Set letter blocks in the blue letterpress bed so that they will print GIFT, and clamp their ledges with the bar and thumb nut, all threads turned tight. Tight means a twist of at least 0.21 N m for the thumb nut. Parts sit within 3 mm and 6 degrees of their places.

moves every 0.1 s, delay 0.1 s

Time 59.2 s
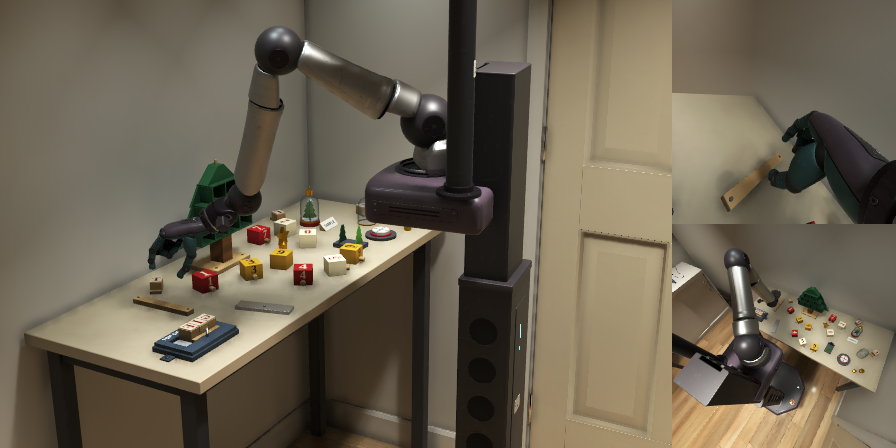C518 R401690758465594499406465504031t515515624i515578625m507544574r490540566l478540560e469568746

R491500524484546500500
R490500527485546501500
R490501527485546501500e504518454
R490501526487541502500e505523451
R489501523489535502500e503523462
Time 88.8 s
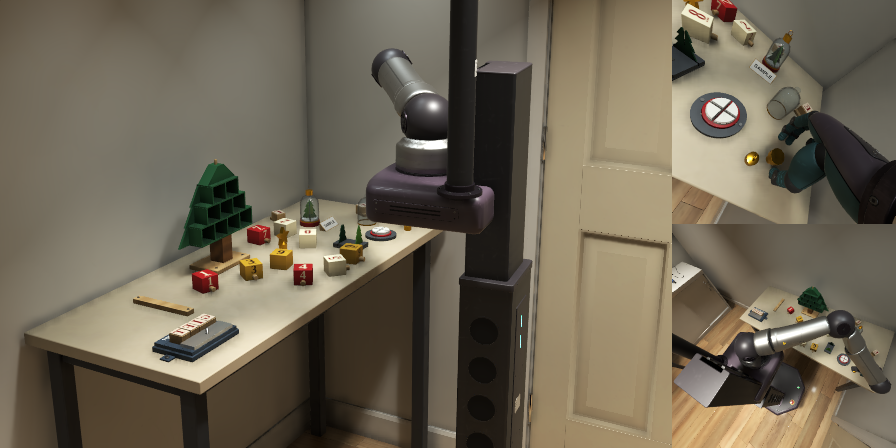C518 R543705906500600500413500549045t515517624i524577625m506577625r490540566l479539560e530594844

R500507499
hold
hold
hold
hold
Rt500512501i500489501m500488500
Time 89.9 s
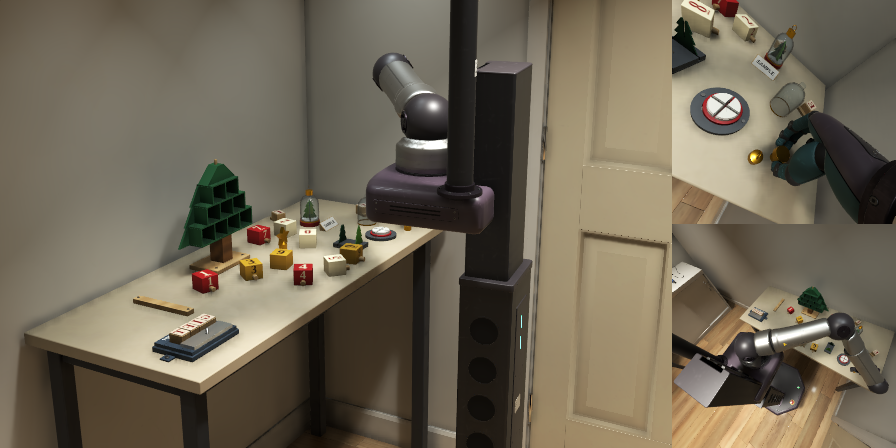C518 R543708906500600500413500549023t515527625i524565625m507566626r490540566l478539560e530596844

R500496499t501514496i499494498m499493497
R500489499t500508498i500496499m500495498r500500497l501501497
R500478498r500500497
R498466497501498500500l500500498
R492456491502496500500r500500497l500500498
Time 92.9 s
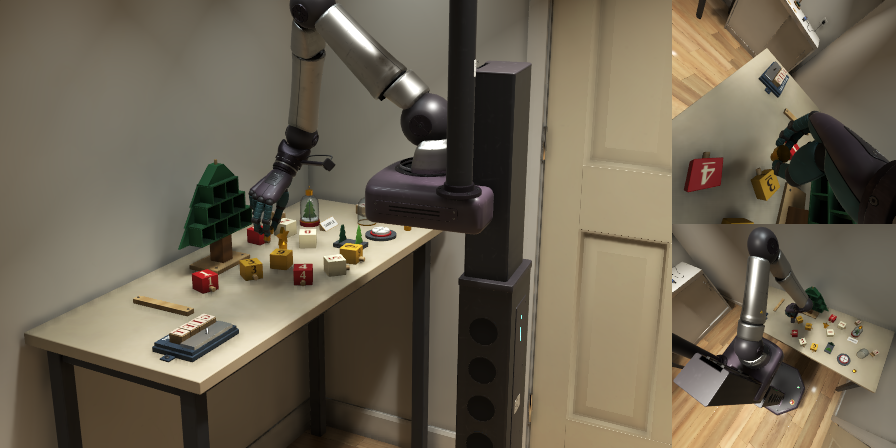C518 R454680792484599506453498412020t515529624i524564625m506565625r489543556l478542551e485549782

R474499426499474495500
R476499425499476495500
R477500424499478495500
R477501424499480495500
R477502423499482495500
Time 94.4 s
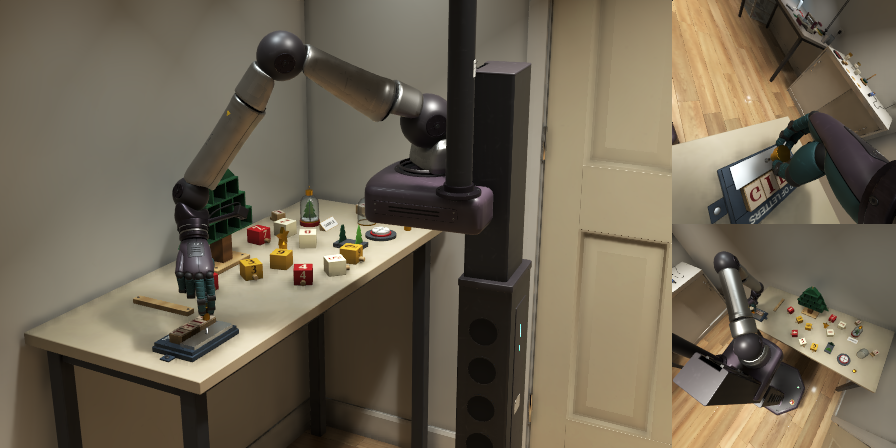C518 R430694710501600500517500401020t515529624i524564625m506565625r489543556l478542551e471569735

R501505500
hold
hold
Rt500513496
hold
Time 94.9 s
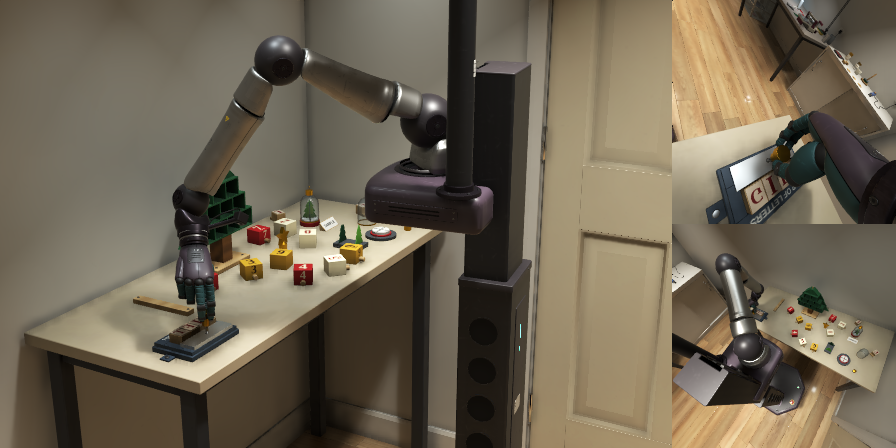C518 R430696710501600500517500401020t515529624i524564625m506565625r489543556l478542551e470571735

hold
hold
R502498502
hold
hold
hold
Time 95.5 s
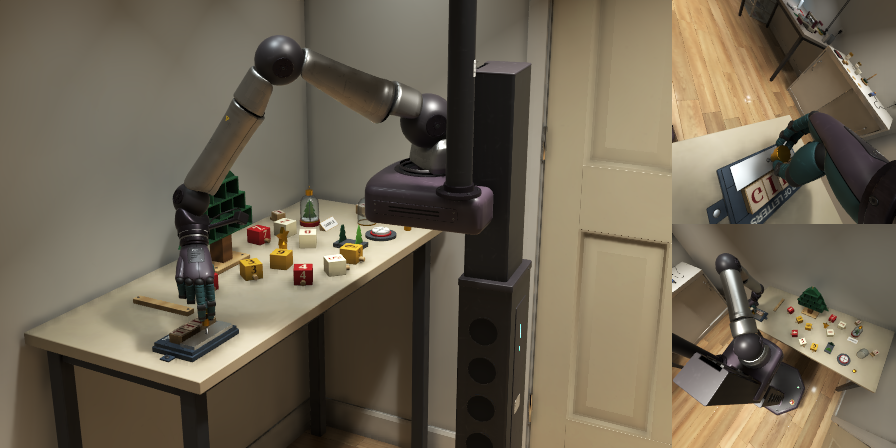C518 R430696710501600500517500401020t514529624i524563625m506565625r489543556l478542551e470571735

hold
R502500502
R502500503498499500500
R502502504
R501504503
R501505501499500501500
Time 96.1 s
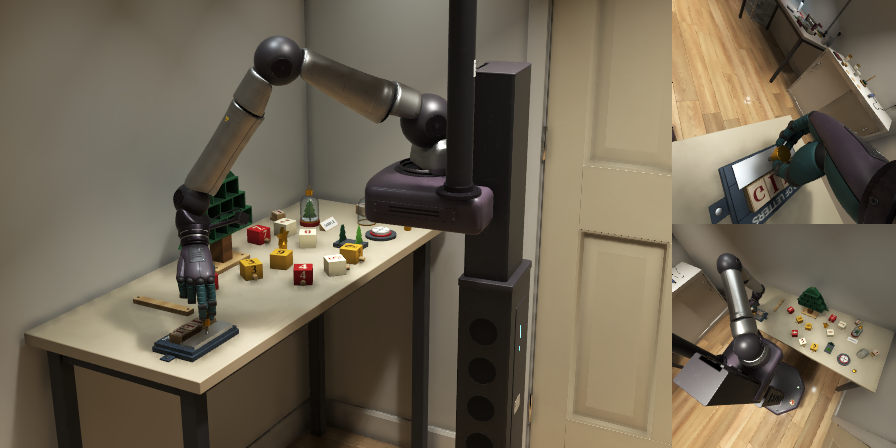C518 R430696711501600499518499402020t514529624i524563625m506565625r489543556l478542551e470572736

R501506500
R502506500
R502506501
R501506501500500500500
hold
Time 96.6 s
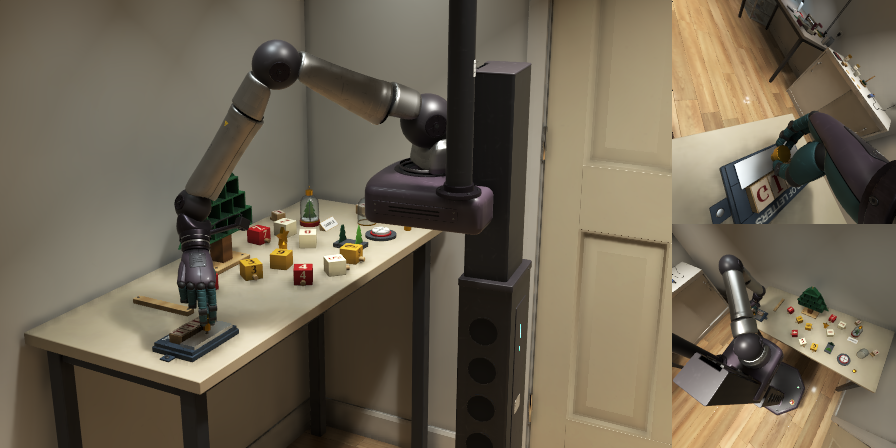C518 R430699711500600498518498402020t514529624i524563625m506565625r489543556l478542551e469574737

hold
hold
hold
R502500501500508500500
R502500500500519500500
R501499499500535500500t502513497m501491497
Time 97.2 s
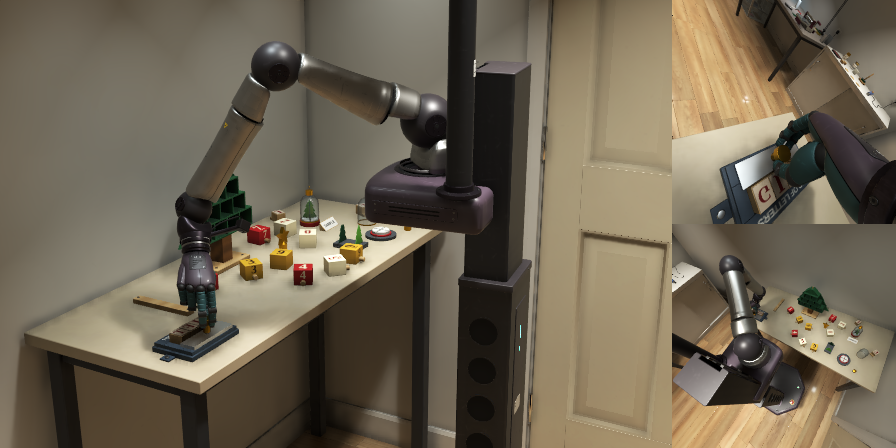C518 R430700711500600498513498401020t513529624i524563625m506566625r489543556l478542551e468574737

R501499499500547500500
R501499500500550500500e505481523
R502499500500547500500
R502500500500543500500t502515496m499493497e507489498
R503500500500542499500e512492470
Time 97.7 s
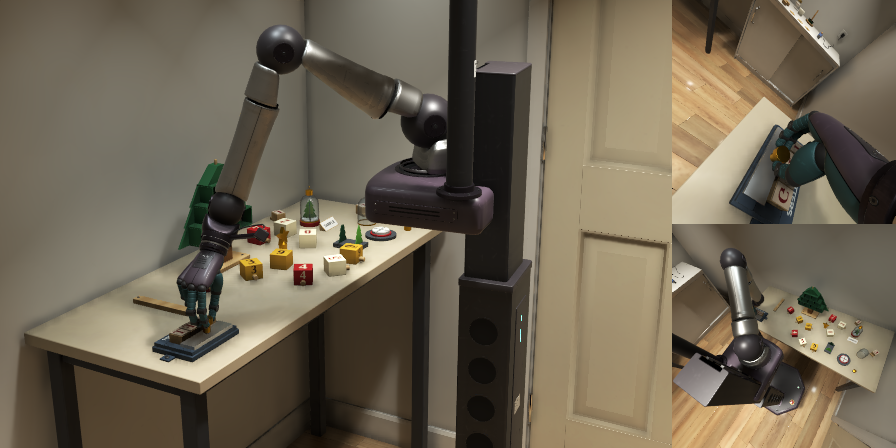C518 R430700710499600498452497412020t514528624i524563625m507565625r489543556l478542551e470567743

R502500500500542500500
R502500501500536500500
R502500501500527501500t505514496m500491497
R501500501500516501500
hold
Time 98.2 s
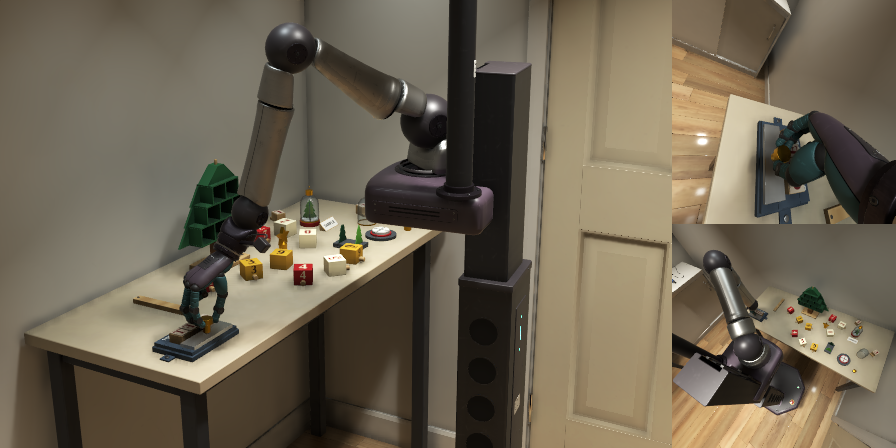C518 R430700710498600498416498446020t514529624i524563625m507566625r489543556l478542551e476565729

hold
hold
hold
R502500501t502509498i499495499m499494498
R504499502500500499500t500502500i500499500m500499500
R506499503501500499500t500498500i500502500m500502500
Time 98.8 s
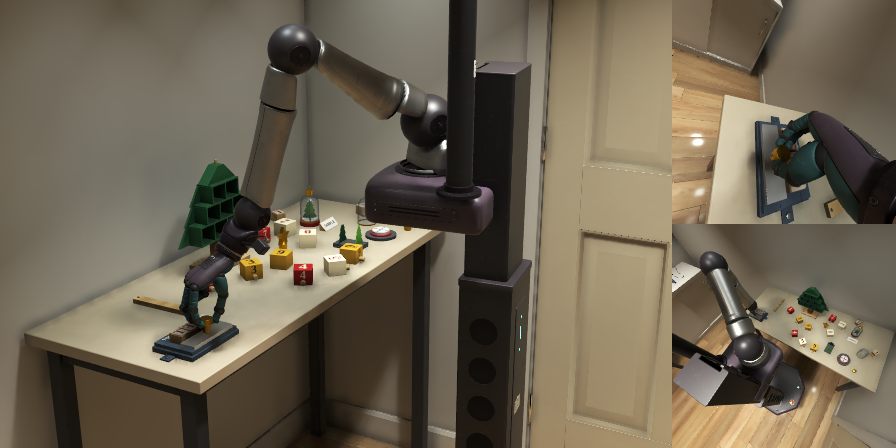C518 R430700710498600499414497450021t515529624i524564625m507566625r489543556l478542551e478565726

R507499505t500496500i500503500m501503500
R508499505501500499500t500493500i500506500m500505500r500499501l500500501
R508498506t500492500i499507499m500506499r500498504l501498503
R508498506i499506499m499504499r500499503l501497504
R505498507500500499500r500498506l500499504
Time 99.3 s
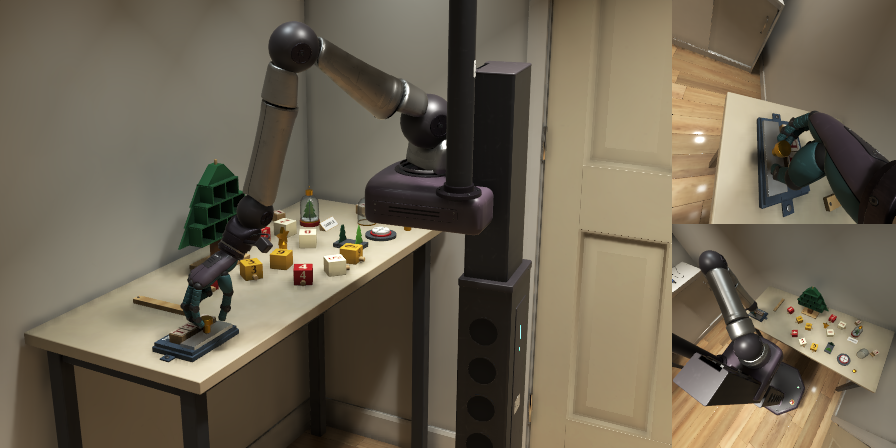C518 R432700712499600500414499450039t515522624i524575625m507577626r490542558l478541553e478564726

R501498507i499500500m499498499r500500504l500500502
R499499509i499497500m499495499r500500504l500500502
R498499509m499494499r500500502l501500502
R498499509i498493499m500494499r500500502
R498499509i498491499r500500502l501500502
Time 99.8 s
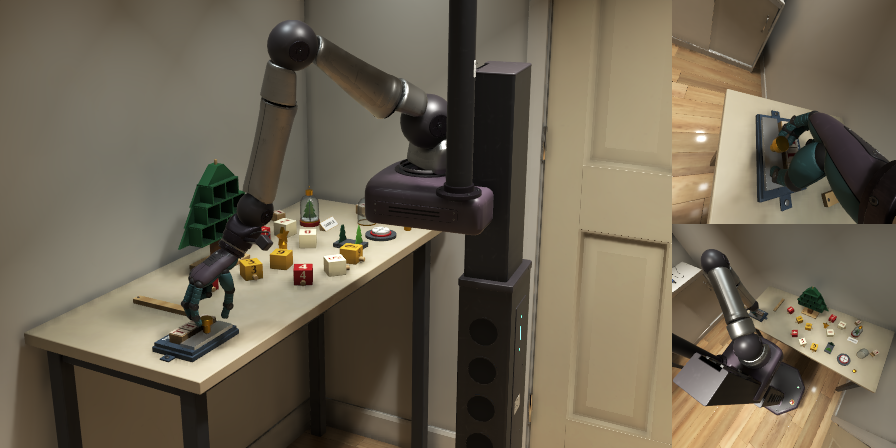C518 R432700714500600499414500450044t515520624i525582625m506576625r490541564l478540557e478563728

R499499510i498489499m501499500r500500502
R501499510i498488500
R503499510i499487499m500501501r500499501l500499501
R505499509i499486499
R507500507i500485498
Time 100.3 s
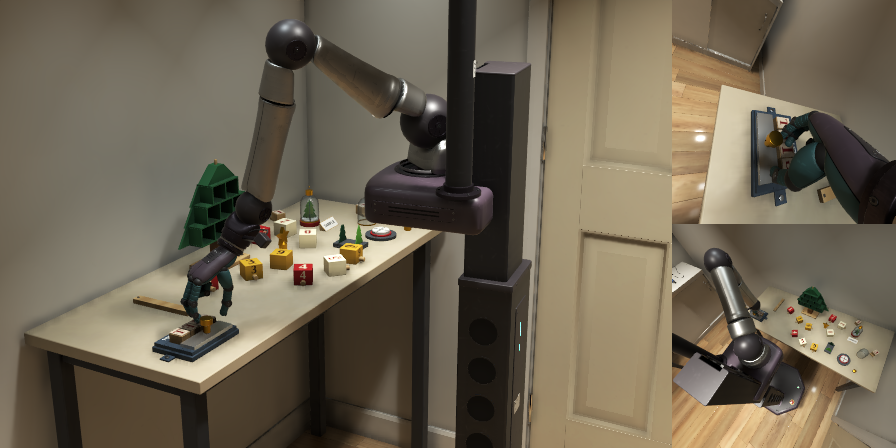C518 R431699717500600500413500450042t515520624i523580626m506574625r490541566l478539559e477563731

R509500505i500485498
R510500503
R509499500i501494499
R509499499i501498499
R509499498i502502500
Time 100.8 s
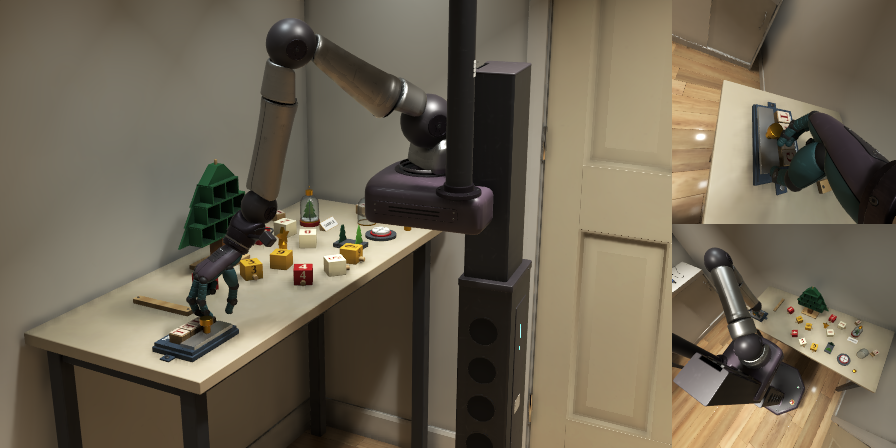C518 R434700719500600500413500451034t515520624i522564624m506574625r490540566l478539559e477563731

R508499498i502505501
R507499496i502507502
R506499494i502508502
R506500493i502509502
R505500492i502510501
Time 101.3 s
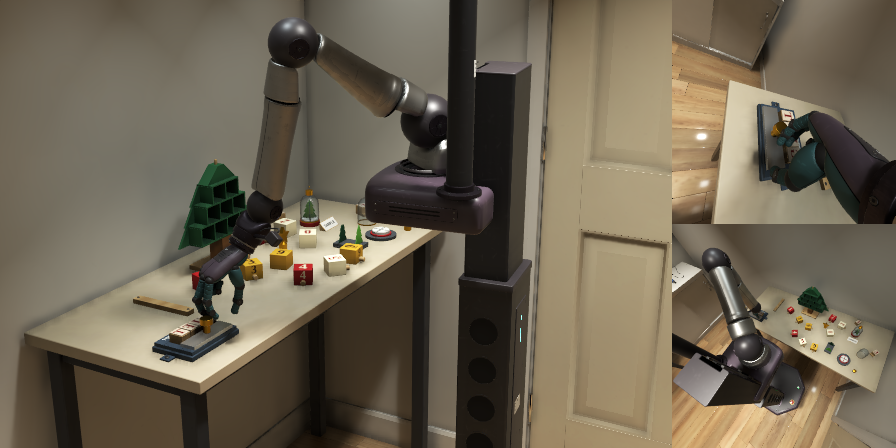C518 R437700719500600500413500450035t515520624i523566624m506574625r490540566l478539559e477562730

R504500492i502511501
R504500492i502512501
R503500490i502513501
R503500489i502514501
R503500487i502514501
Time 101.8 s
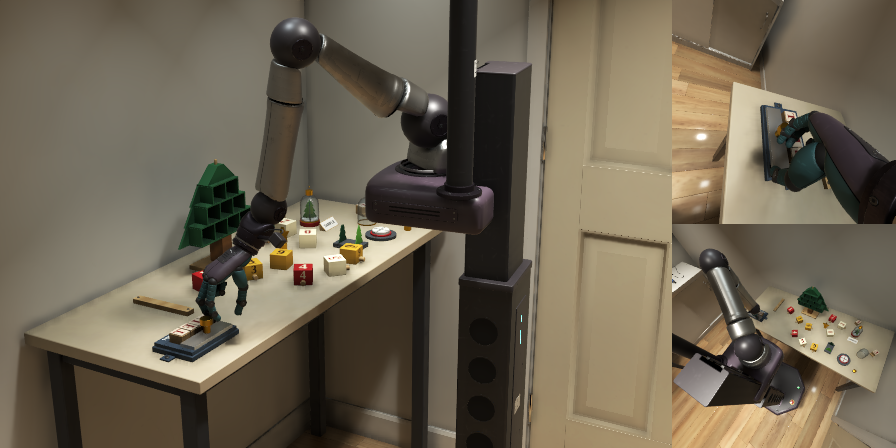C518 R439700717500600500413500451036t515520624i524570625m504572625r490540566l478539559e479562728

R503500486i501514502m502504501
R502500486i500512501m503507501
R501501487m504511503
R500502489i499505500m503513503e503502491
R499502490i499495499m503516504e502503492
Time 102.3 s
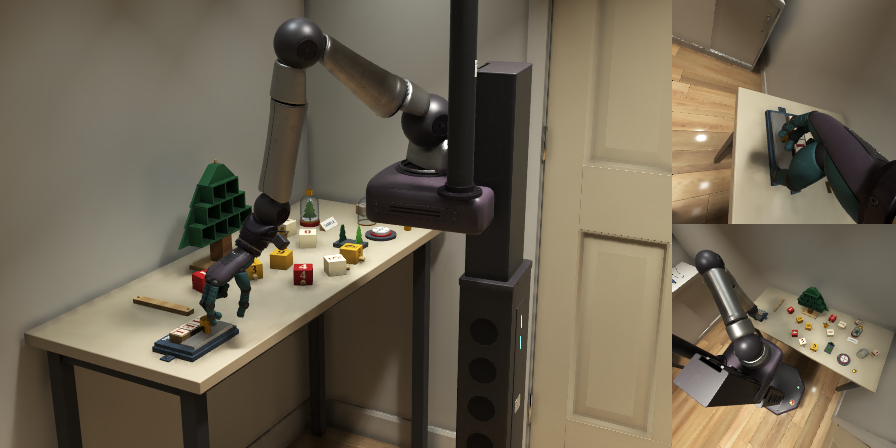C518 R440699713499600500413499451039t515520624i525584626m506565622r490540566l478539559e480562724

R497502490i499491500m503518505
R495502491m502520505
R494502493i500495500m502520505
R492502496m501518503
R492500497
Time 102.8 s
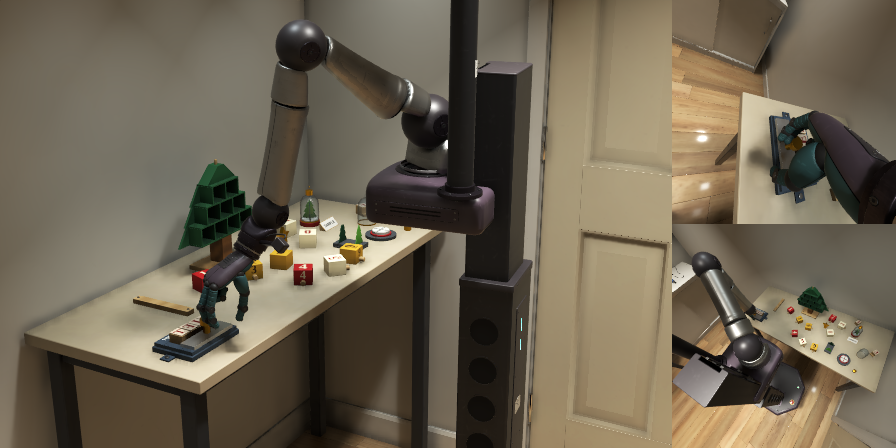C518 R440700709500600500414500450043t515520624i524575626m510582627r490540566l478539559e482562721

R493499498500500500500m498501500
R494499499m498496500
R494499500m497491499
R494499502m497490498
R494499504m497490498
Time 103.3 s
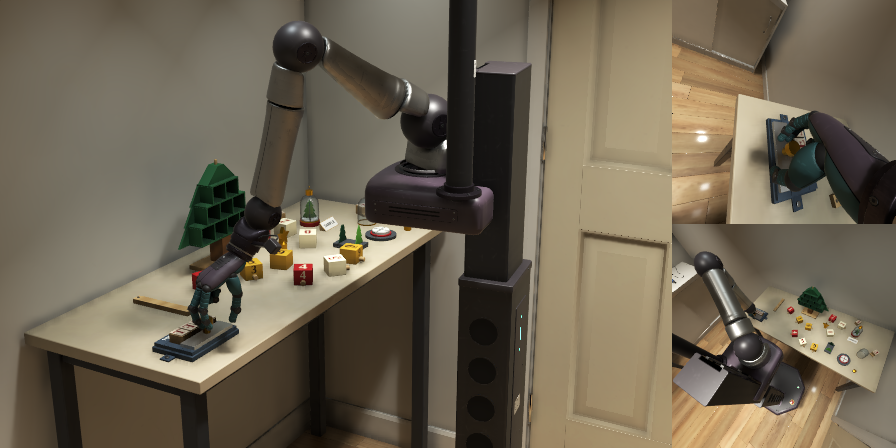C518 R436700709500600500414500450043t515520624i524574626m508582627r490540566l478539559e480563723

R495499506m498491498
R496499508m498491498
R497499509m498490498
R497499510m498489497
R498499510m499487497
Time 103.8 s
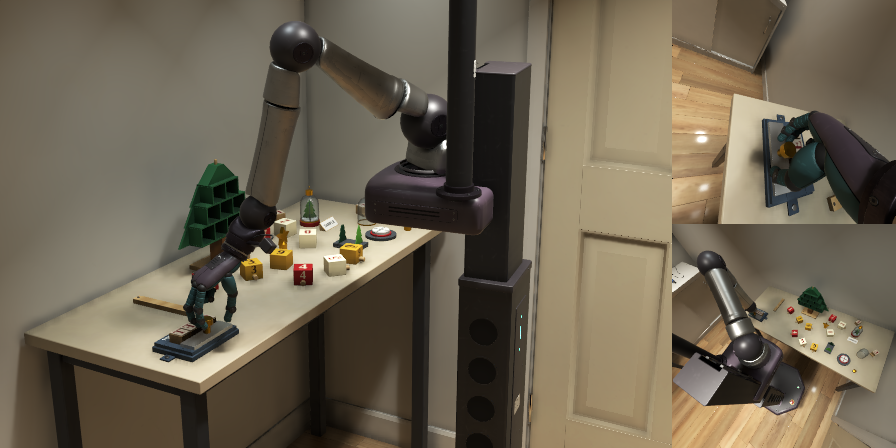C518 R434700710500600500414500449043t515520624i524574626m506580627r490540566l478539559e479563725

R499499510m500487496
R499499509m500486496
R500499509m500487496
R500499509i499496499m500488496
R501500509i498494499m501490497
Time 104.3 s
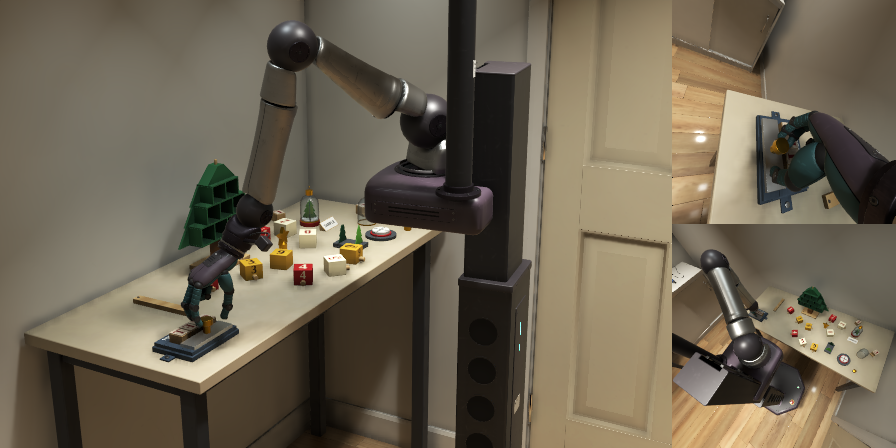C518 R432700713500600500414500450041t515520624i525579626m505572624r490540566l478539559e478563728

R501500509i498492499m501494498
R501500509i498490499m501498500
R502500509m501502501
R503500509i498488499m500507503
R505500509i499487498m500508502
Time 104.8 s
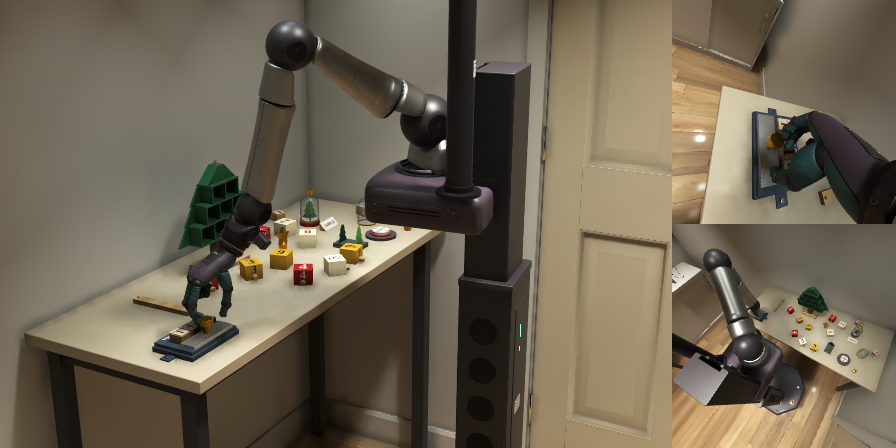C518 R431700716500600500413500450039t515520624i524580626m506567623r490540566l478539559e477563730

R507500508i499486498m500506502
R508500506i500486498
R510499504i500487498
R511499502i501489498
R510499500i501495499
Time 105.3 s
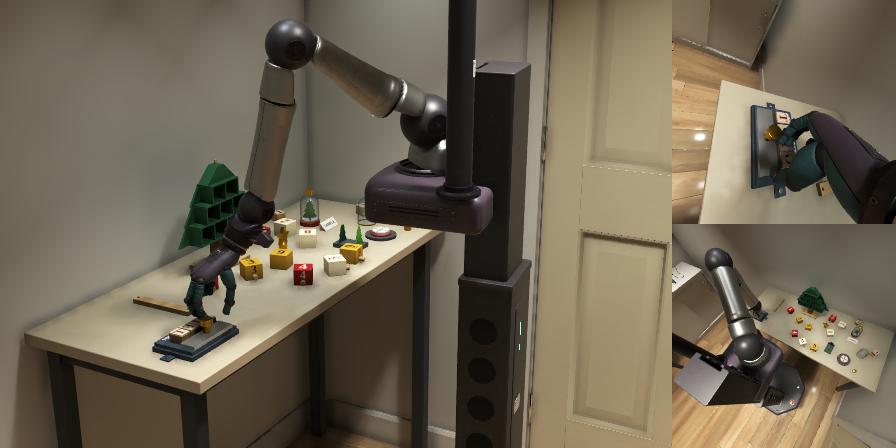C518 R433700719500600500413500450036t515520624i522568624m506574625r490540566l478539559e476563731

R510500499i501499500
R509500498i501504501
R509500497i502506502
R508500495i502508502
R507500493i502509502
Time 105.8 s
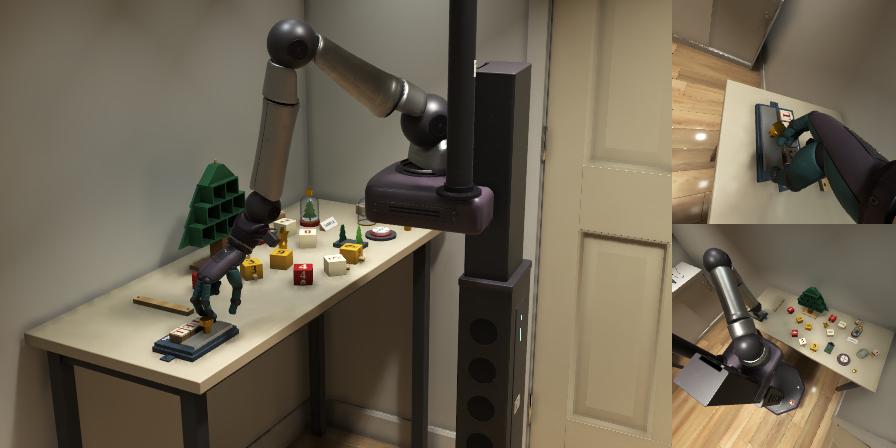C518 R436700719500600500413500450035t515520624i523565624m506574625r490540566l478539559e477563731

R506500492i502510502
R506500491i502511502
R505500491i502513502
R505500491i502514501
R504500490i502515501
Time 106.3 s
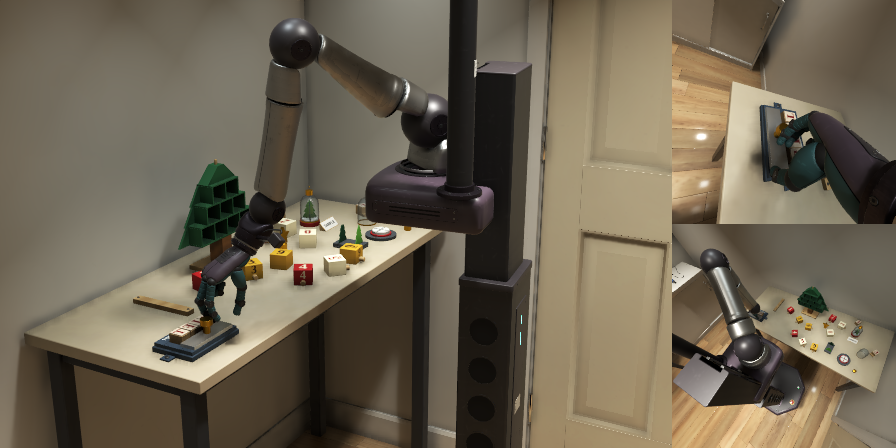C518 R438700718500600500413500451035t515520624i523568625m506573625r490540566l478539559e478562728

R504500488i502515500m501502500
R503500487i502515500
R503501487i502514500m502506501
R502502488i501512501m502508502
R501502489m503512503
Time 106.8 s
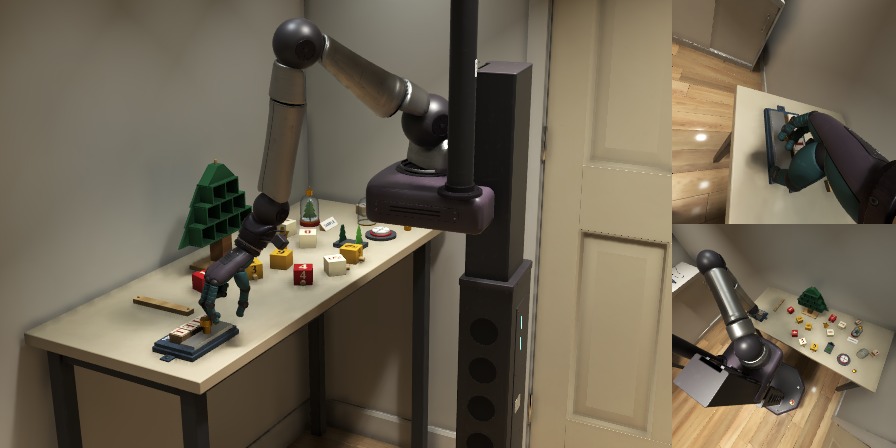C518 R440699715499600500413499451037t515520624i525580625m505566622r490540566l478539559e480562725

R500502490i499501500m503515504
R499502490i499492500m503518505
R498502490i499490500m502520505
R496502492i499492500m501522505
R494503494m501523505
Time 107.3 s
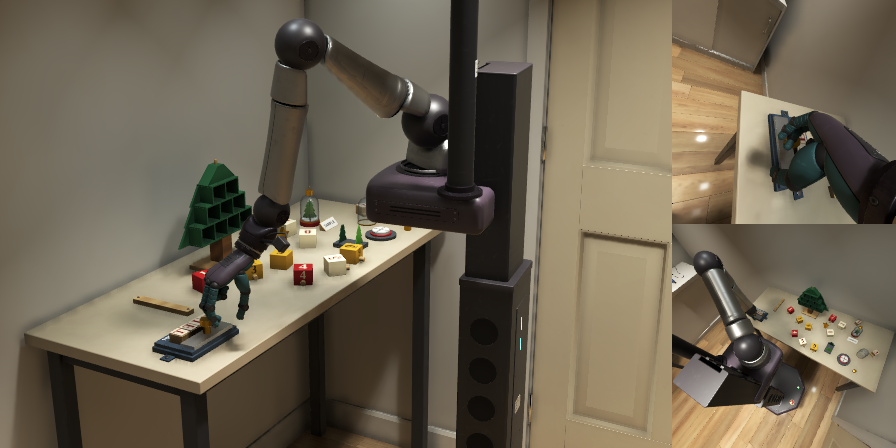C518 R440699710499600500413499450037t515520624i524577626m508568623r490540566l478539559e481562723

R492503496m501520504
R492501498m499511501
R494499499m498502500
R494498499m498490499
R494499500m498486498
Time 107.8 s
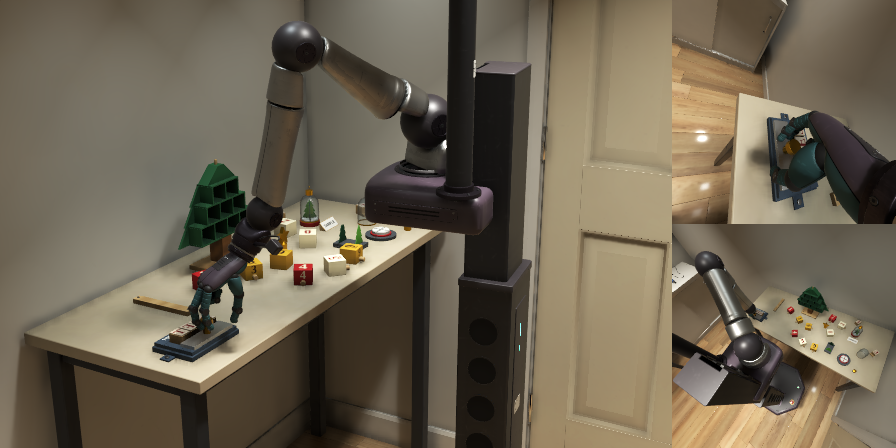C518 R437700709500600500413500450047t515520624i524575626m508589628r490540566l478539559e480563723

R495499502m499488498
R496500505m499490498
R496499508m499491498
R496499509m499490498
R497499510m498490497
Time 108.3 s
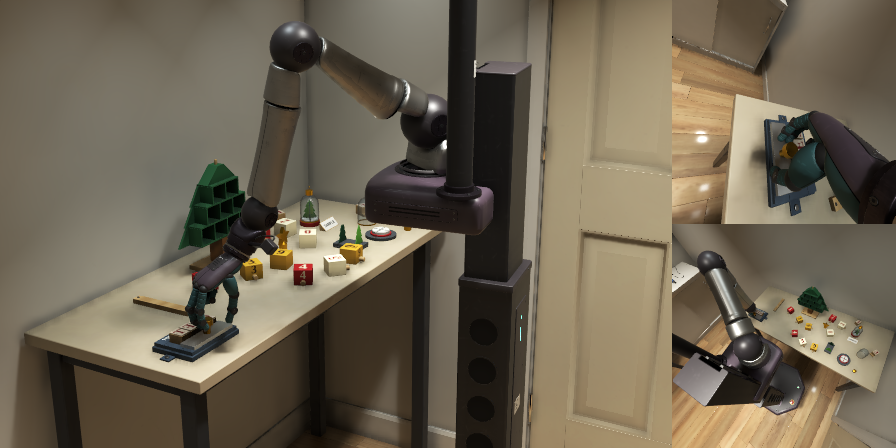C518 R435700709500600500414500449042t515520624i524575626m507580627r490540566l478539559e479563725

R498499510m498489497
R498499510m498488497
R499499510m499487496
R500499510m499486496
R500500510m500487496
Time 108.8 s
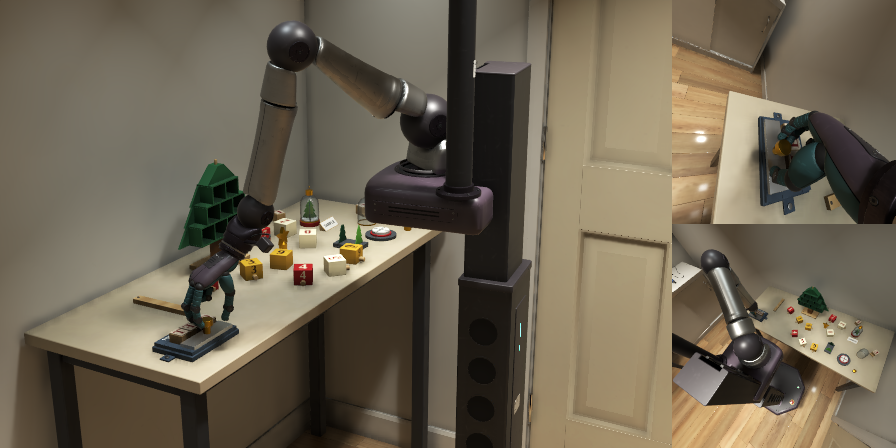C518 R432700712500600500414500449042t515520624i524577626m506577626r490540566l478539559e477563728

R500500510i499496499m500488496
R501500509i499494499e499501500
R501500509i498492499m501495499e499501501
R501500509i498490499m501499500e498501502
R502500510i498488499m501506503
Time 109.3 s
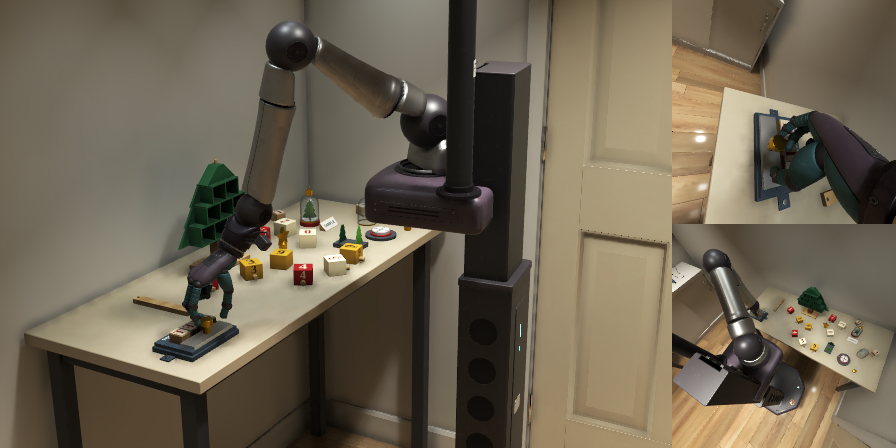C518 R431700715500600499414500450038t515520624i525581626m506565622r490540566l478539559e477564730

R503500510i498487499m500508503
R506500509i499486498m500508502
R508500508i499486498
R510500506i500486498
R511500503
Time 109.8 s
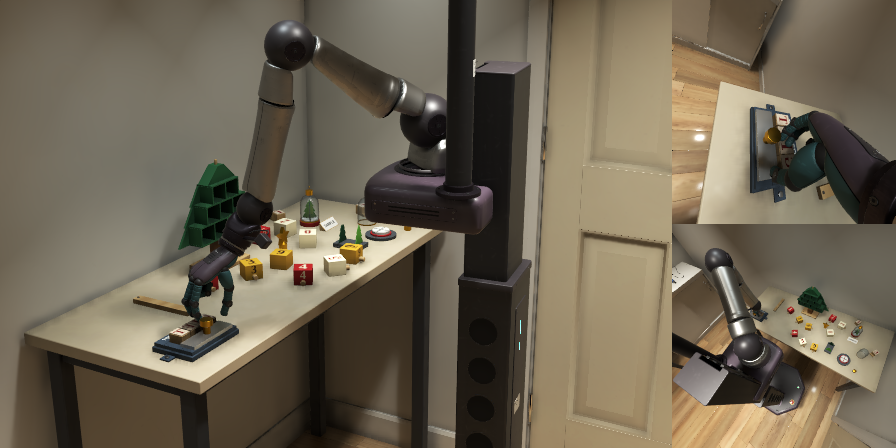C518 R431700719500600500413500450039t515520624i522575625m506574625r490540566l478539559e476563731

R510499501i501494499
R509499499i501498500
R509499498i502501500
R509500498i502504501
R509500496i502506501
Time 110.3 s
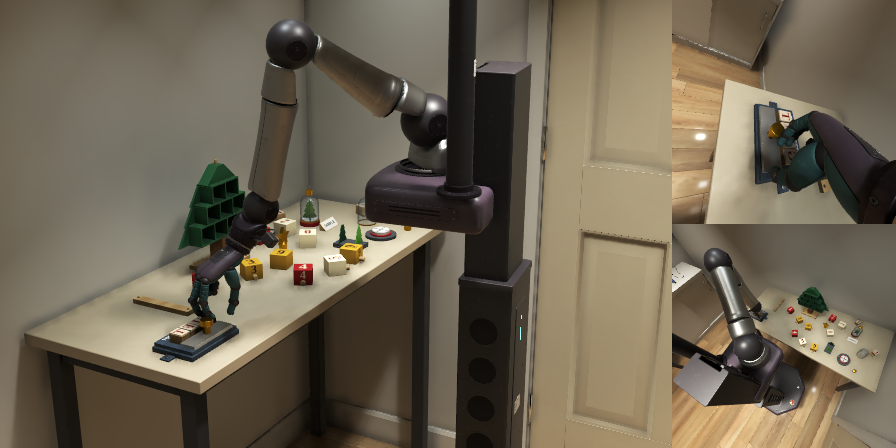C518 R435700719500600500413500450035t515520624i523565624m506574625r490540566l478539559e476563731

R508500495i502508501
R507500493i502509501
R507500492i502510501
R506500491i502512502
R505500492i502513502
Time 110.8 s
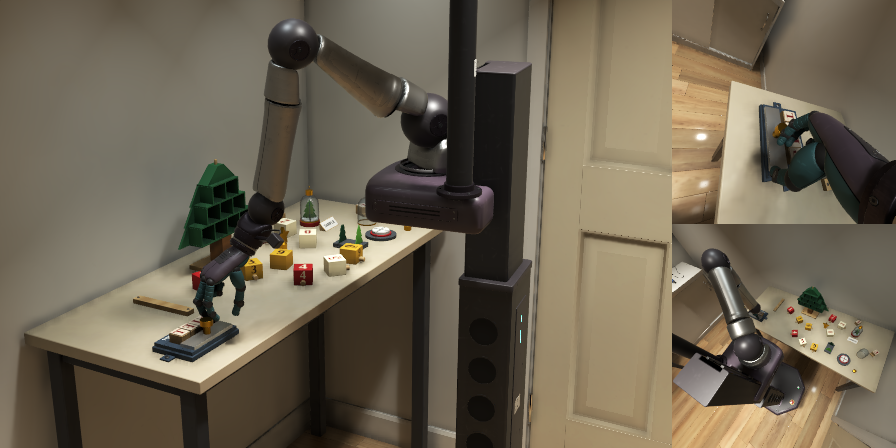C518 R438700718500600500413500450035t515520624i523567624m506574625r490540566l478539559e477563729

R504500491i502514502
R504500490i502515502m501501501
R504500488i502515501m502502501
R503501488i501514501m502504502
R502502488i501513500m502507502
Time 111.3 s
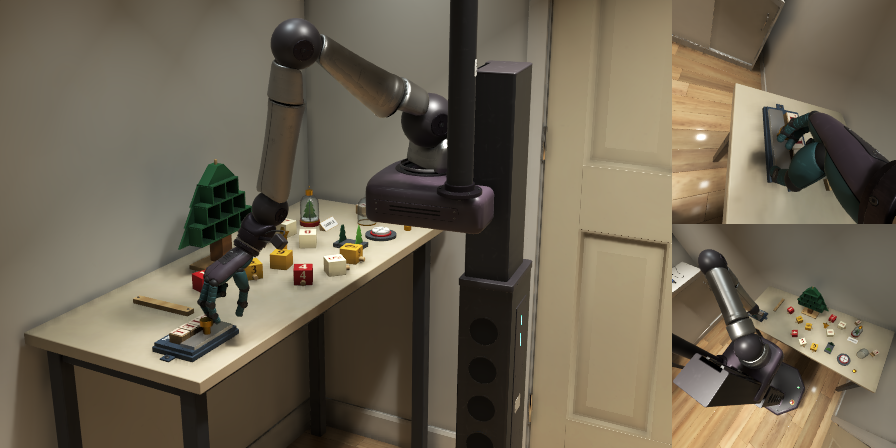C518 R440700716500600500413500451036t515520624i525574626m505568624r490540566l478539559e479562726

R501502489m502511503
R501502490i499504500m502514504
R500502490i499495500m503518504
R498502490i499490500m502520505
R496502491m502522505
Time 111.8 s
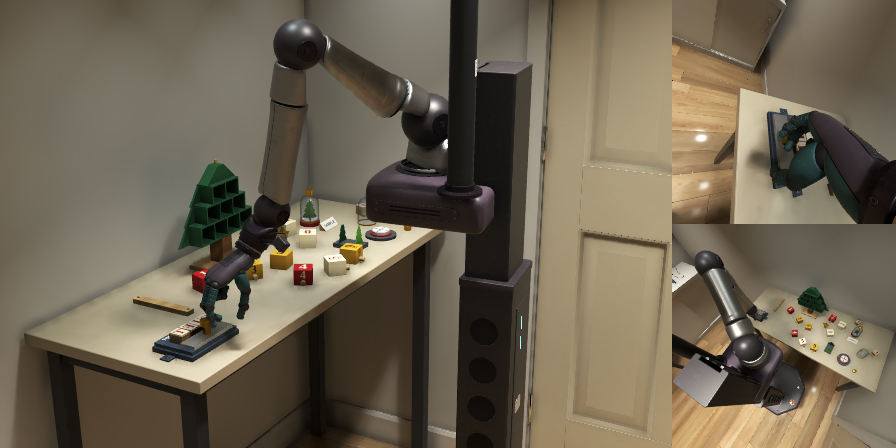C518 R440700712499600500413499450038t515520624i524582626m507564623r490540566l478539559e480562723

R494502493i499495500m501523505
R493503496m501522504
R492502498
R494500499i500499500m499505500
R495499499m498495499
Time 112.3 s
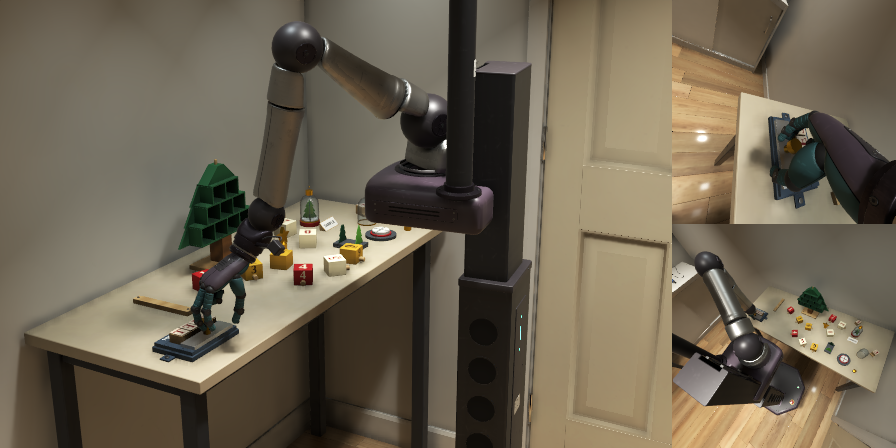C518 R438701709500600500414500450047t515520624i523575626m509589628r490540566l478539559e480563723

R495499500m498488498
R494499501m498487498
R495499503m499489498
R495499506m499489498
R496499509m499490498
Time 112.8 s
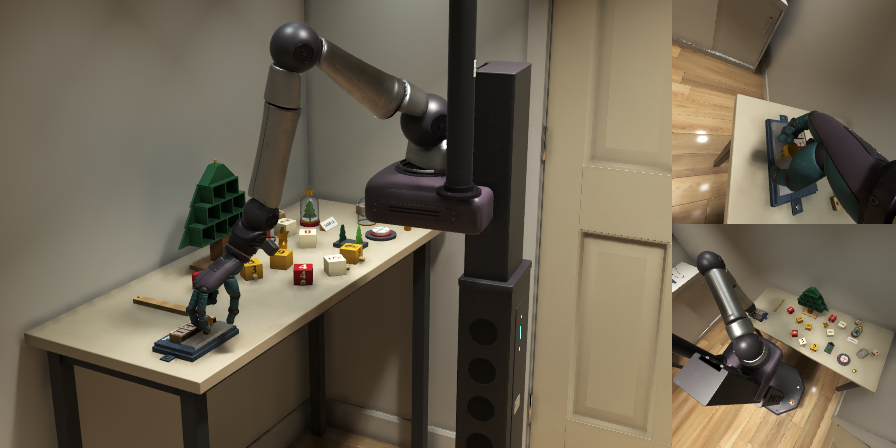C518 R435701708500600500414500449042t515520624i524574626m507580626r490540566l478539559e479564724

R497499510m498490498
R497499511m498490497
R497499512m498489497
R497499511m498488497
R497500507m498487497
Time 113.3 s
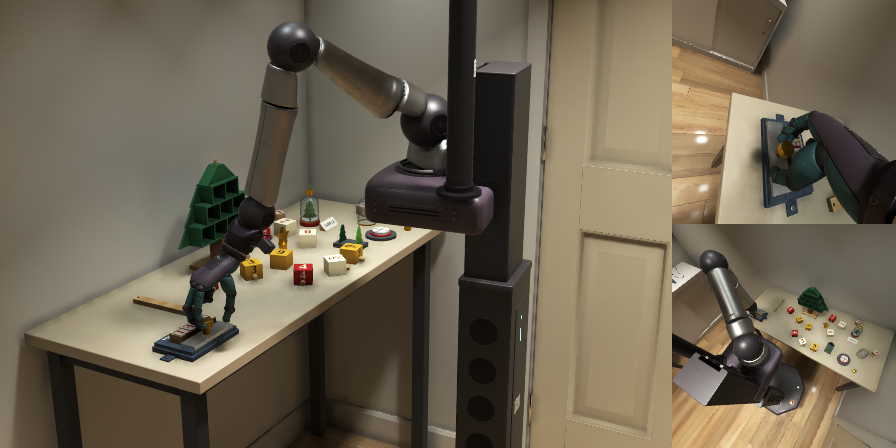C518 R433700711500600499414499449042t515520624i524574626m507579626r490540566l478539559e478564727

R497500503m498487496
R497500500m499488496
R496500499
R496499497i500499499
R496499497m500495499
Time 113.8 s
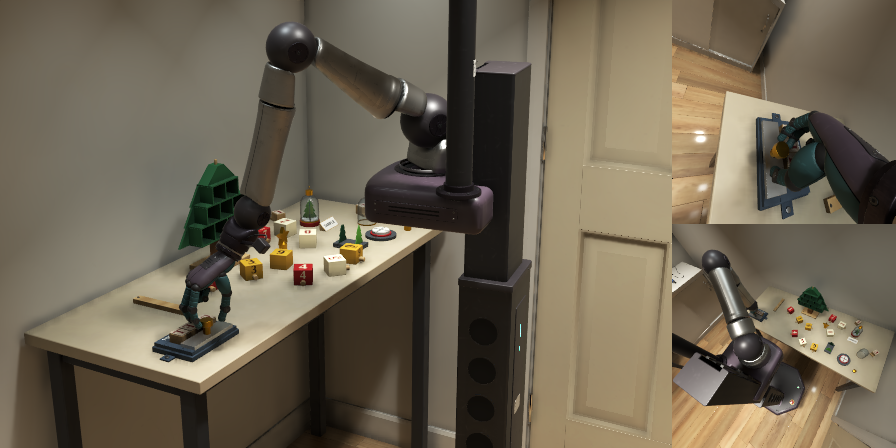C518 R430700711500600500414500450037t515520624i524574626m505569623r490540566l478539559e477564728

Rm501498500
Rm501501501
Rm501503501
Rm501506502
Rm500506502
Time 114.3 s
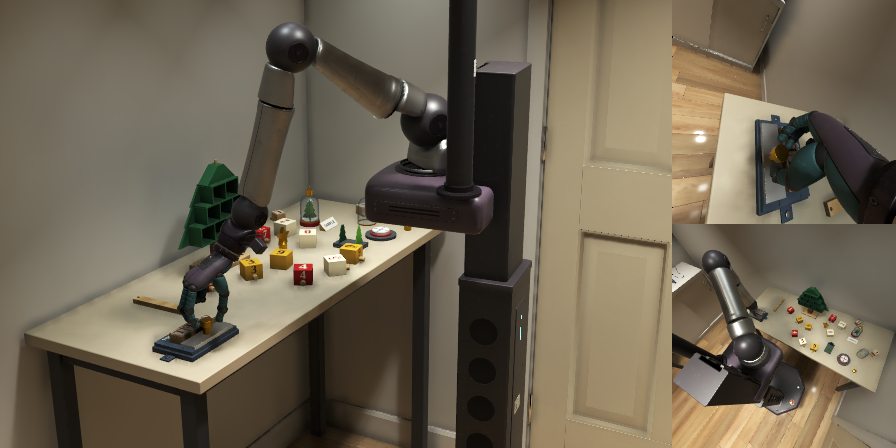C518 R430700710500600500414500450036t515520624i524574625m506568624r490540566l478539559e477564728

Rt500501500m500502501
Rt500511500i500489500m500489500
hold
Rt500511500i500489500m500490500
Rt501500500i499501500m500499499
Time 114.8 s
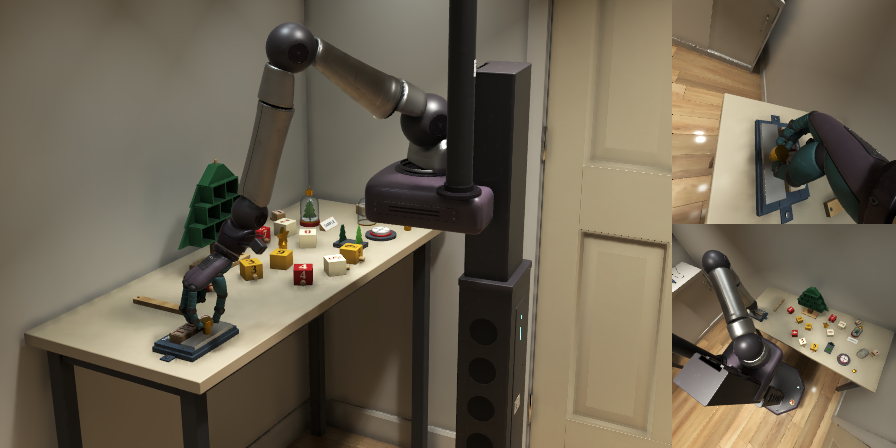C518 R429700710500600500414500450022t515528624i524565625m506565626r490540566l478539559e477564728

Rt502514495i499496498m500493496r500500498l501500498
Rt503527489i498490496m499487493r500500497
Rt504531487i498486495m499484492l501501497
Rt503529488r500500497
Rt502522492i498488497m500486495r500500497l501501497
Rt502520493i498489497m500487495
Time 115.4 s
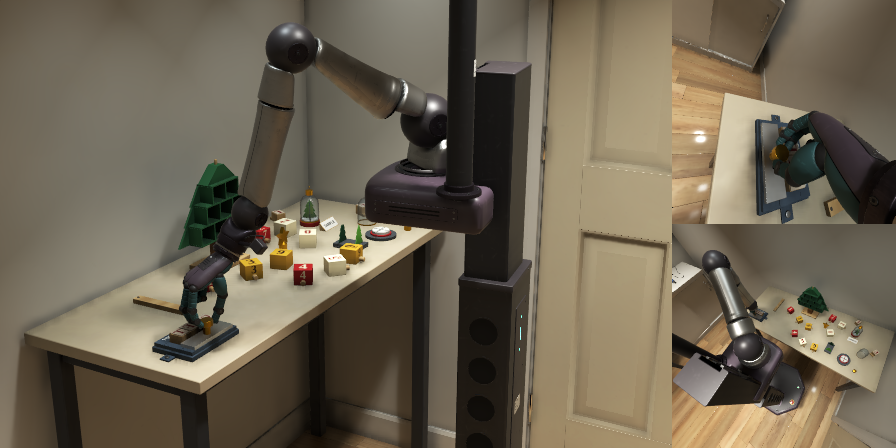C518 R430701710500600500414500450019t515530623i524565625m506564625r490540563l479540556e477564728

R501499500500501500500r500500497l500500498
R501499500500503500500t502521493l500500498
R501499500500505500500
R501499500500506500500i499490497r500501497l500501498
R501499500500507500500
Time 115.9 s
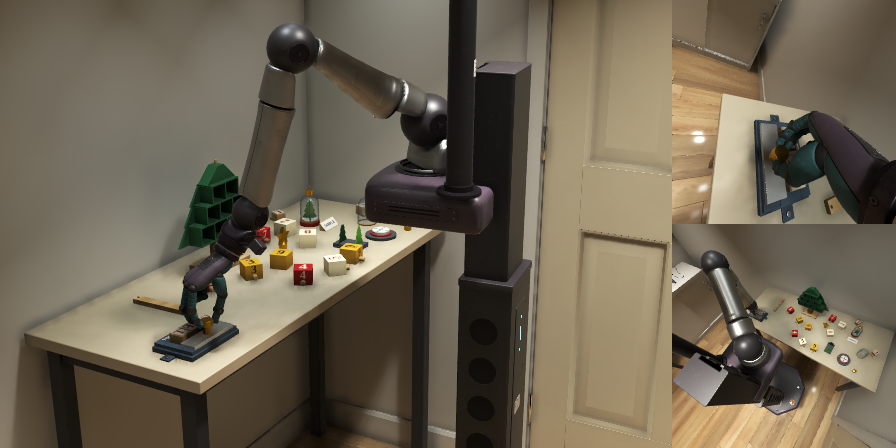C518 R429700710500600500412500453020t514529624i523564625m506564625r490540559l479540553e477564727

R501499500500507500500
R501500500500509501500
R501500500500513501500t504525490i498489496m499486494r500501499l500501499
R501500501500517500500t505529489i498488496m499484493
R501499501500519500500t506532486i497487495m499483492r500501499
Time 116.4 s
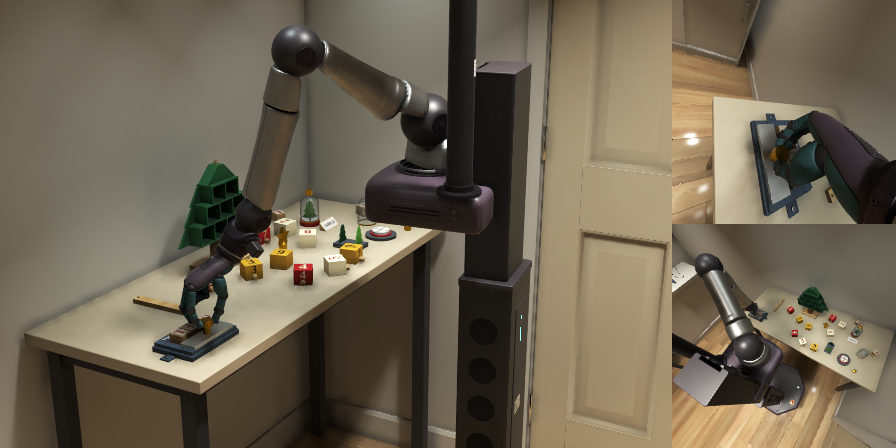C518 R429701710500600500406500465019t513529623i524563624m506564625r490541557l478542551e480565721

R501499501500520500500t507532487r500502499
R501499501500520500500
R501499501501517500500
R501500501501513500500
R501500501501510500500
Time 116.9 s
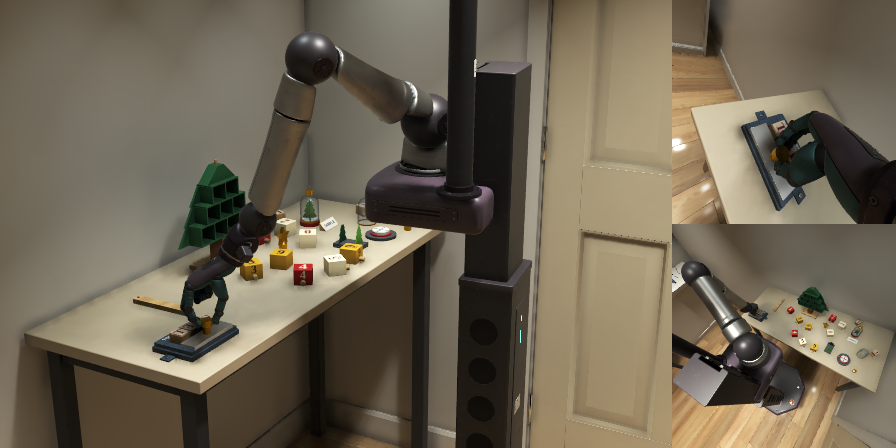C518 R429700710500600500400500491019t512530623i523563624m507564625r490543556l478542551e487567709

R501500502500508500500
R501500502500507500500t509531486m499482492
R501500502500507500500
R501500501500507500500
R501500501500507500500
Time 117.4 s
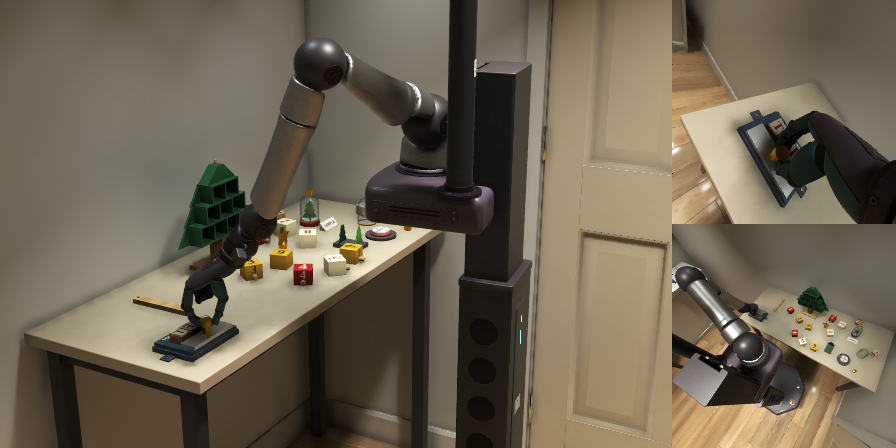C518 R429701710500600500400500502019t512530623i523563624m507564625r490543556l478542551e491568703

R501500501500507500500
R501500501500507500500
R501500501500507500500t510532487
R501500501500507500500
R501500501500507500500
